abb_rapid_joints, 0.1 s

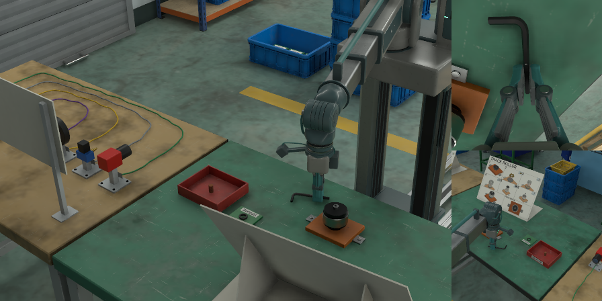R joints -16 88 123 123 0 -88 -101, 730 193 15, 0 0 -100, -89 -45 0, 5. Torso joints 627. Base. Camera 1977 998 1077, -63 -56 -53, -64 76 -4
MoveAbsJ [-15.9,88.0,123.3,123.5,-0.2,-88.0,-101.0], vmax, fine, tool0;
g_MoveTo 5.3;
Set_torso [627.1];
Set_base [0.0,0.0,0.0];

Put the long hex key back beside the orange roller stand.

g_MoveTo 19.3;
Set_base [-0.1,0.0,0.0];
